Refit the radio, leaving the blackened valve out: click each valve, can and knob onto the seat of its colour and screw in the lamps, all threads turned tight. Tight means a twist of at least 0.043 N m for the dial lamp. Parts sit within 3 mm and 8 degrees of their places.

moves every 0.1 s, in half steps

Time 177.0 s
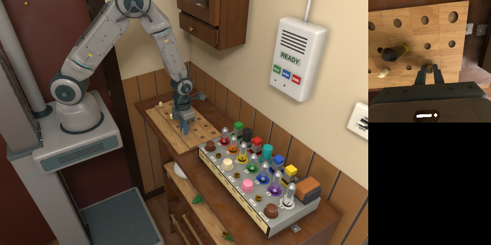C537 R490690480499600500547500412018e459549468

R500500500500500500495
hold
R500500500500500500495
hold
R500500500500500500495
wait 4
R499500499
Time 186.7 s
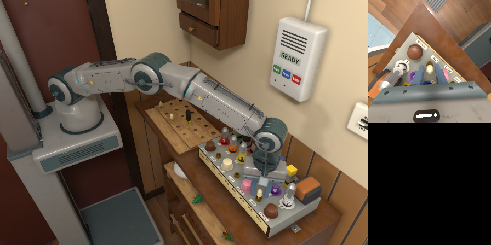C537 R547673382499600500401499513028e473588422

R500500500500388500500
R500500500500388500500
R500500500500386500500
R499500501500386500500
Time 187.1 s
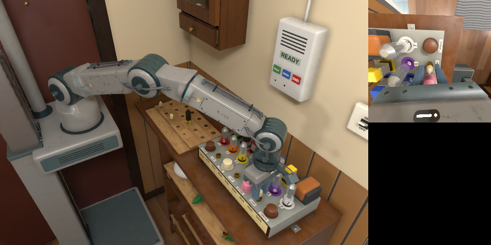C537 R547673382499600500418500442028e471588419

R499500501500386500500e491504478
R500498500500386500500
R499500499500386500500
R500500500500386500500
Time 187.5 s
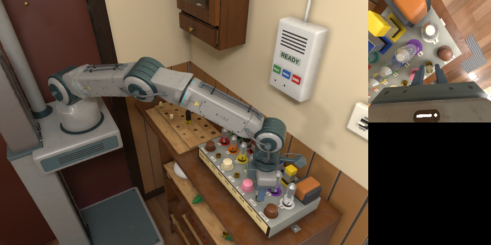C537 R547673382499600501500501400028e469589415

R500500503500386500500
R500500500500388500500
R499502499499388501500
R500500500500386500500
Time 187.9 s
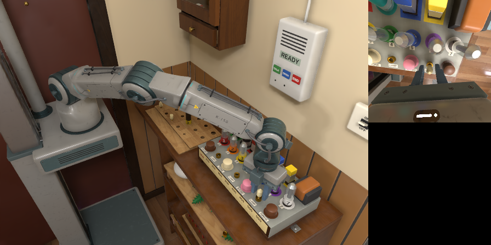C537 R547673382499600500575501434028e468590413

R500500500500386500500
R500500500500386500500
R499500501500394500500
R500500500500434500500
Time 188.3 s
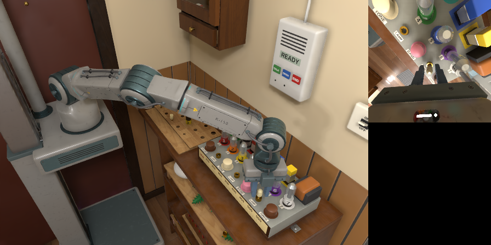C537 R547673382499600501600501500028e467592410

R500500500500476500500
hold
hold
R500498500500500500495
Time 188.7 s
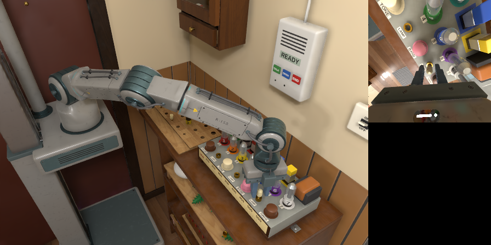C537 R547673382499600501599501511028e467592410

hold
R500500500500500500495
hold
R500500500500500500495
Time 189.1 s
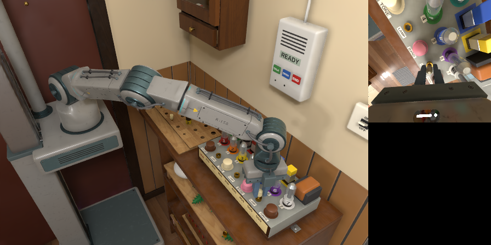C537 R547673382499600500599501511015e467592410

hold
R500500500500500500495
hold
R500500500500508500495
R500500500500548500500e500500500
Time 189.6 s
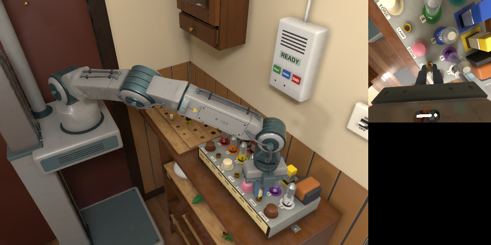C537 R547673382499600501600501504015e467592410

R500500500500590500500
R500500500500610500500
R500500500500612500500
R500500500500614500500
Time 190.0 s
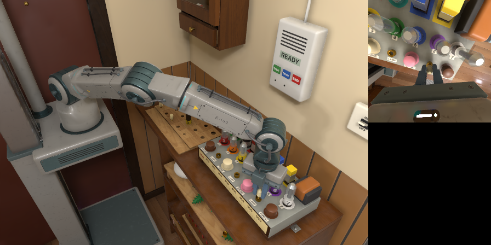C537 R547673382499600501572501431015e468591412

R500500500500614500500
R500500500500614500500
R500500500500614500500
R500500500500614500500e507498510
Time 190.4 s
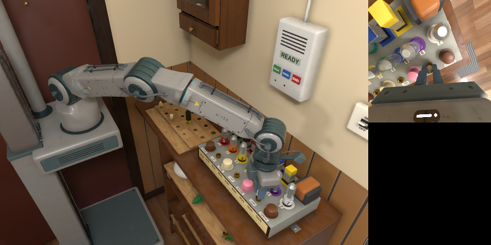C537 R547673382499600501506501400015e469589415

R500500500500614500500
R500500500500614500500
R500500500500614500500
R500500500500614500500
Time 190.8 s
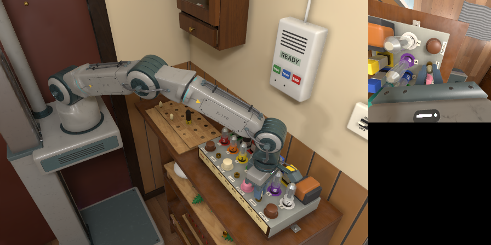C537 R547673382499600500422500438015e471589418

R500500500500614500500
R500500500500612500500
R500500500500612500500
R500500500500614500500
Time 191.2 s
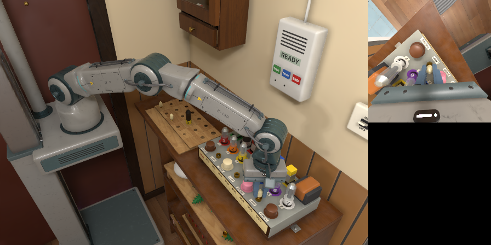C537 R547673382499600500401499517015e473588422

R501500501500614500500e507500510
R501500501500614500500
R500500500500614500500
R500500500500614500500
